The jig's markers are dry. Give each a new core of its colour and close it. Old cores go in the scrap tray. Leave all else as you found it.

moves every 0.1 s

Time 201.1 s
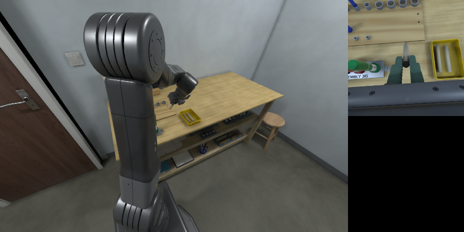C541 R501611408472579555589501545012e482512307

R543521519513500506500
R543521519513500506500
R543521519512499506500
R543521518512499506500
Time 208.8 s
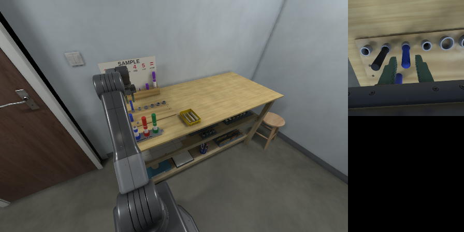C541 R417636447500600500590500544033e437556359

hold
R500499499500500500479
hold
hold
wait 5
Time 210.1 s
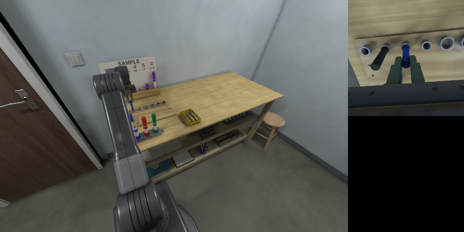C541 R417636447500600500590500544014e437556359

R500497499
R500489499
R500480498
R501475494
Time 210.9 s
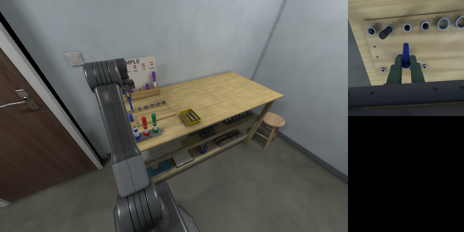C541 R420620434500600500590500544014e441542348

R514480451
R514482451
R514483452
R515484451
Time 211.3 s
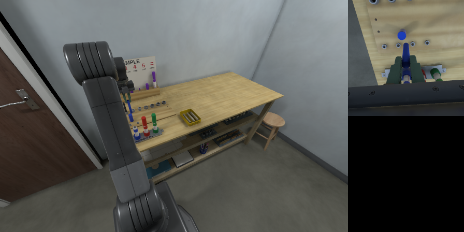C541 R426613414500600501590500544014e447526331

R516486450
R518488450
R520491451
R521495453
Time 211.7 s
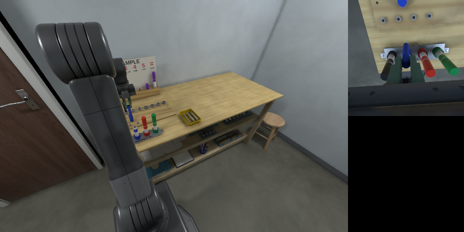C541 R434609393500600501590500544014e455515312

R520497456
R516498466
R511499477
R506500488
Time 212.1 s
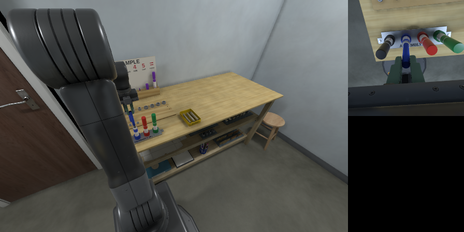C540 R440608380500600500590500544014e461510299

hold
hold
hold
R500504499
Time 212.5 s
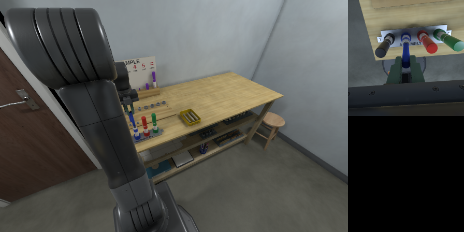C541 R440608380500600500590500544014e462510299

R501510499
R501514499
R500517500
R500524500
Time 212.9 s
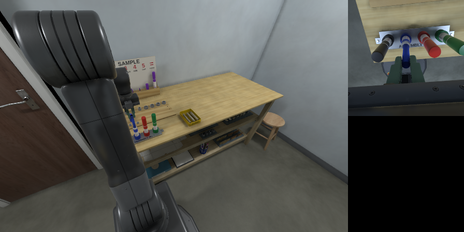C541 R440615380500600500590500544014e460511301

R500532500
R500536499
R500535499
R500527499
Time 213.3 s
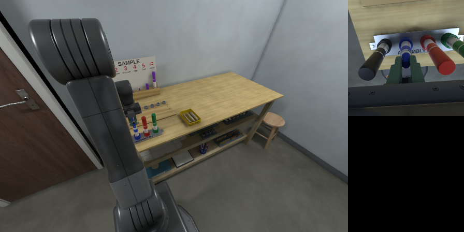C541 R440630380500600500590500544014e457513308

R501518499
R501512499
R500510499
R500512499
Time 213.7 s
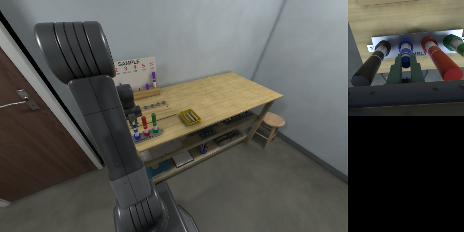C540 R440634380500600501590500544014e455515312

R501514499
R501509499
R500502499
R500501499
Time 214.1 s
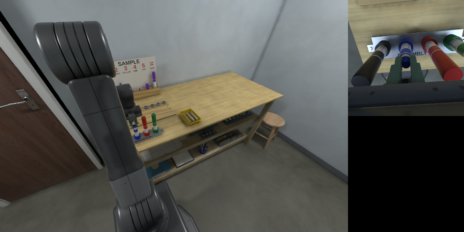C541 R440633380500600500590500544014e455514311

hold
hold
R500500499
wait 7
R500499499500500500527
hold
hold
hold
hold
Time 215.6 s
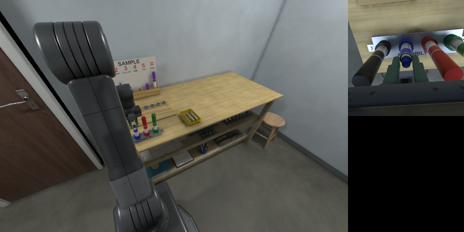C541 R440633380500600500590500544033e455514311

hold
R499500502
R495502510
R490505521
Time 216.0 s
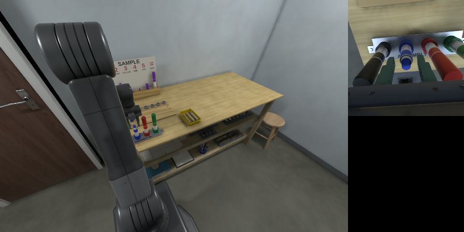C540 R439634382500600500590500544041e455515313

R484506534
R479507543
R477507548
R476507548
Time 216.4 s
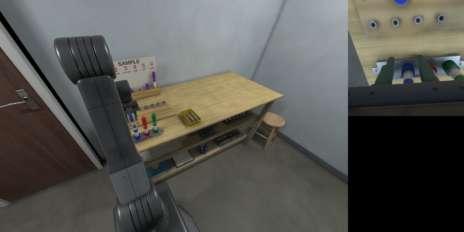C541 R431637399500600500590500544041e448523327

R477507547
R479506543
R484504534
R489503522
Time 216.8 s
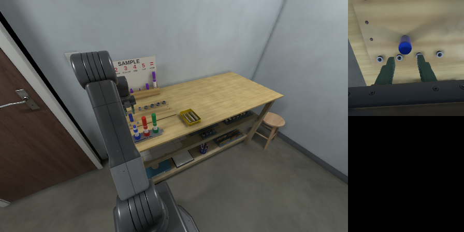C541 R422640417500600499590500544041e442534340

R495501510
hold
R500499499
hold
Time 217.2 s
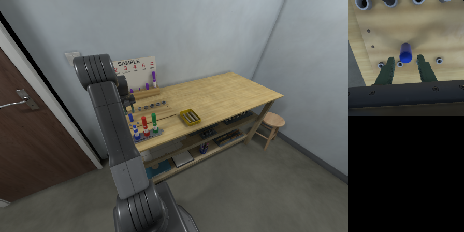C541 R421640420500600500590500544041e441536342

R500501499
R500506499
R501512499
R501518499
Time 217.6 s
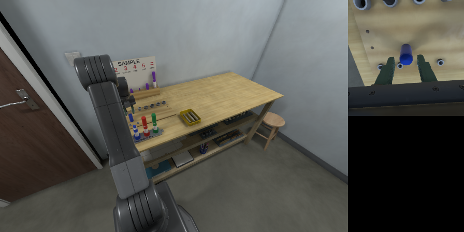C541 R421643420500600500590500544041e440537343

R500521499
R500518499
R500512499
R501505499
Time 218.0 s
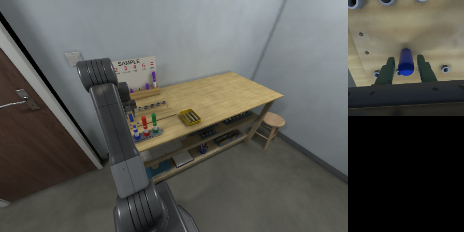C541 R421651420500600500590500544041e439540345

hold
hold
R500499499500500500460
hold
hold
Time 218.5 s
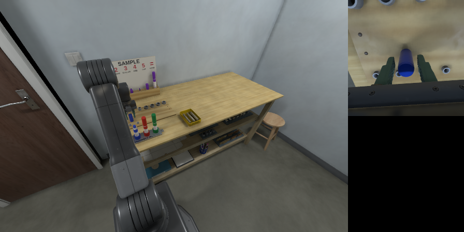C541 R421651420500600500590500544037e439540346

hold
hold
R500494499
R501485499
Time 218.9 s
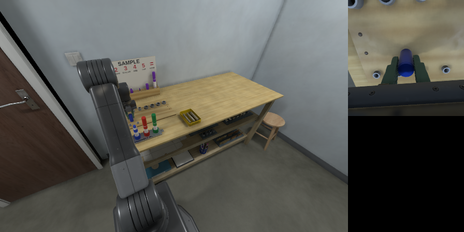C541 R421651420500600500590500544026e439540345

R503473494
R507464487
R511462477
R515466469
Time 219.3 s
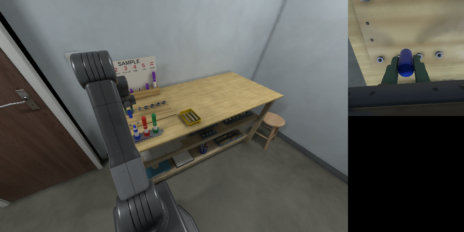C541 R423637415500600500590500544026e443531337

R517472463
R519477460
R520480459
R520481458
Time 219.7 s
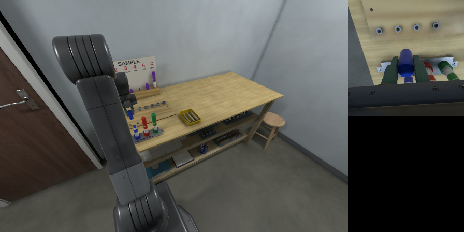C541 R431627398500600500590500544026e450520321

R520482459
R519484461
R515490469
R511498478
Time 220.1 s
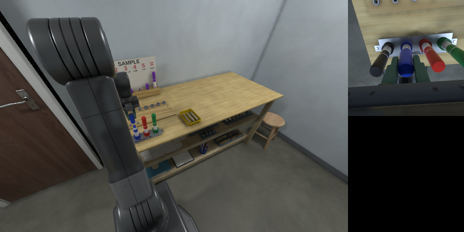C540 R439620383500600500590500544026e458513307

R506501488
hold
R500500499
hold
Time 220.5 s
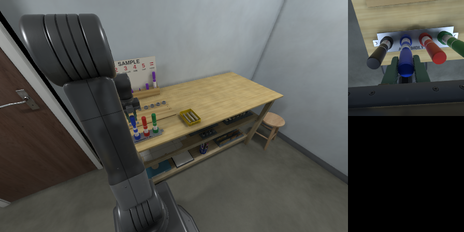C541 R440621380500600500590500544026e459512304

hold
R500500499
R501506499
R501512499
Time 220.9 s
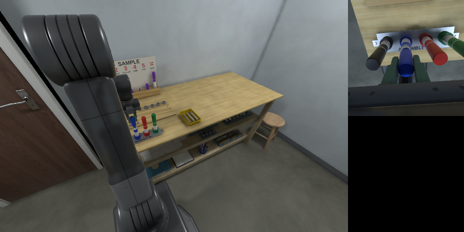C541 R440623380500600500590500544026e459512305

R500515500
R500516500
R500514499
R500511499
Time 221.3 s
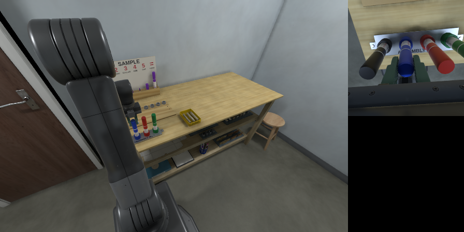C541 R440628380500600500590500544026e457513308

R500512499
R500515499
R500512499
R500508499
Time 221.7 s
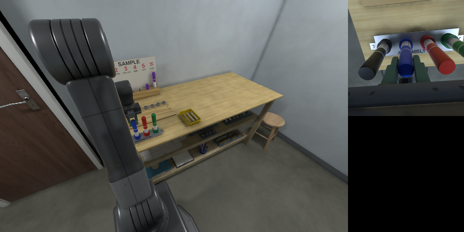C540 R440629380500600501590500544026e457513309

R500505499
R500503499
R500501499
R500500499
hold
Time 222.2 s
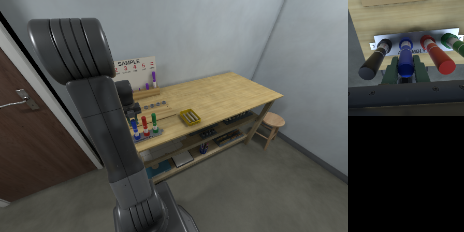C541 R440629380500600501590500544026e457513308

hold
R500500499499500500515
hold
hold
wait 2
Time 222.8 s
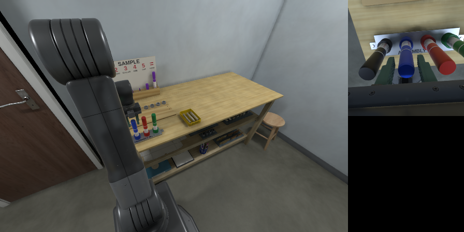C541 R440629380500600500590500544041e457513308

hold
R501494500
R501483500
R500476499
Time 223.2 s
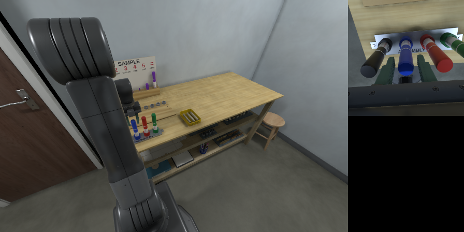C541 R440626380500600500590500544041e458513307

R500476499
R500482499
hold
hold
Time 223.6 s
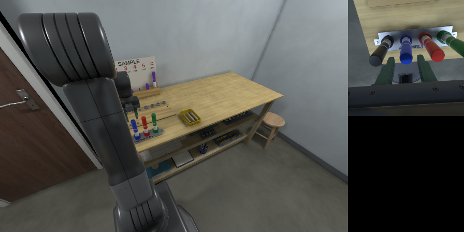C541 R440618380500600500590500544041e459511303

R500500500
hold
R498495498
R494488496
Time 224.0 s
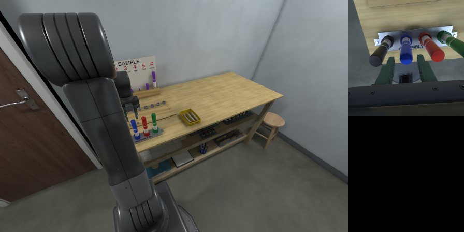C541 R440618380500600499590500544041e459511303

R490481494
R487478492
R486477492
R484477492
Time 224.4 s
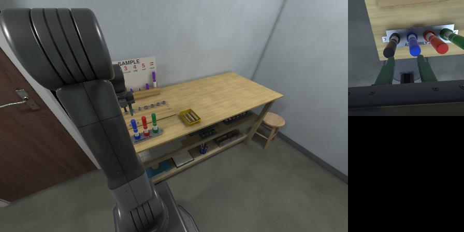C541 R434609377500600500590500544041e460510298

R484484491
R484496491
R486510493
R490521495
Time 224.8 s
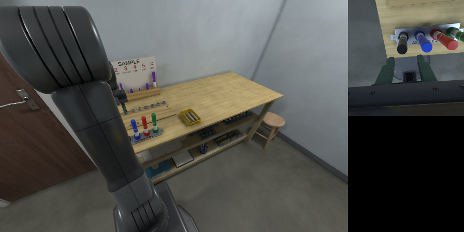C540 R428607374500600500590500544041e460510296

R495526497
R498528498
R499528499
R500528499
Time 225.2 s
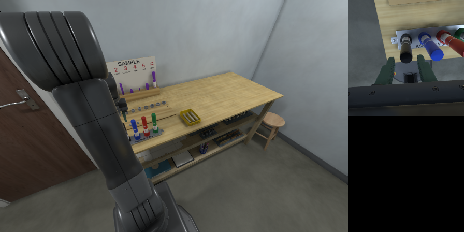C541 R426619373500600499590500544041e456511301

R501528499
R501528499
R501526499
R500522499
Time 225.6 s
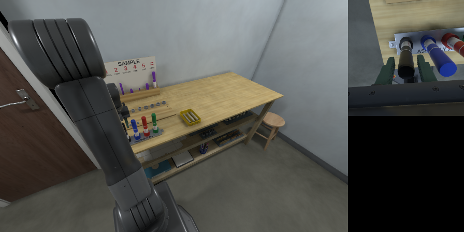C541 R426631373500600499590500544041e452514306

R500515499
R500507500
R501501500
R501499499
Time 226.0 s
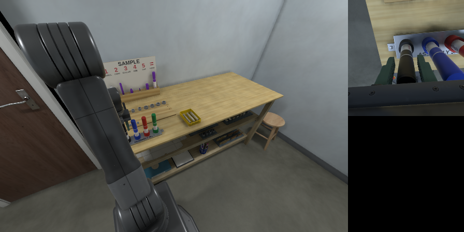C541 R426635373500600500590500544041e450515309

hold
hold
R500499499501500500460
hold
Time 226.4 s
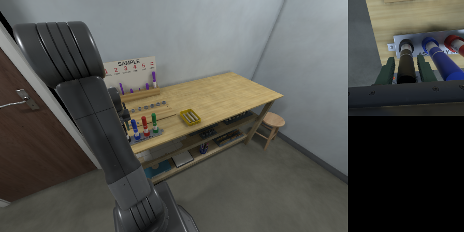C541 R426635373500600500590500544041e451514308

hold
R501500500
hold
hold
R500500499
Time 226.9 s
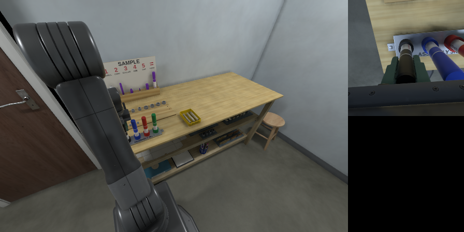C541 R426635373500600500590500544026e451514308

R499500499501500498500
R497500498502500496500
R495500497502500496500
R495500497501500497500
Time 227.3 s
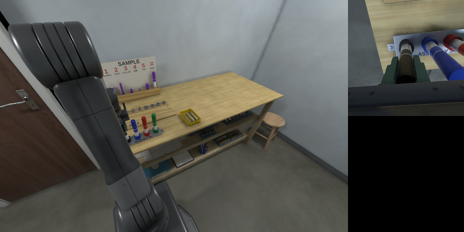C541 R425635373505600502590495544026e449514308

R497499497
R497498498500500500500
R498496498
R498495498
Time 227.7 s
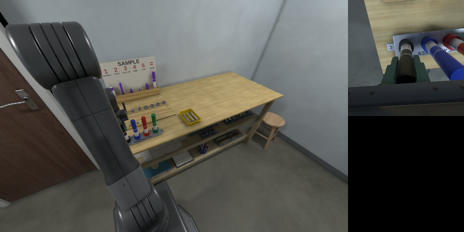C541 R425634372506600503590493544026e449514307

R498495498
R500494499
R501493500499500502500
R501492500499500503500
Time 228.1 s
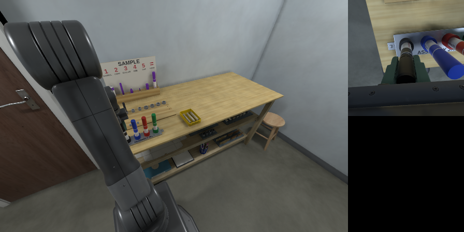C541 R425632372505600502590494544026e450514306

R503493501499500503500
R503494501499500503500
R503496501499500503500
R502497500499500502500
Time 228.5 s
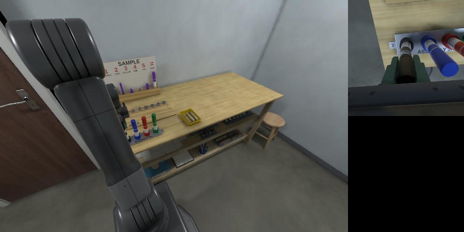C541 R426630373501600501590499544026e452513305

hold
hold
hold
hold
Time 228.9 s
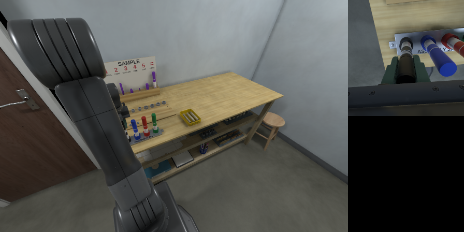C541 R426629373500600500590500544026e453513305

hold
R501507499
R501514499
R501514500
R500511500
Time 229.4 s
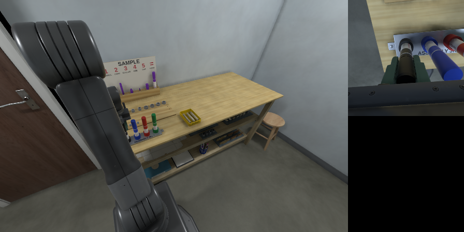C541 R426634373500600500590500544026e451514308

R500509499
R501512498
R501515499
R500517499
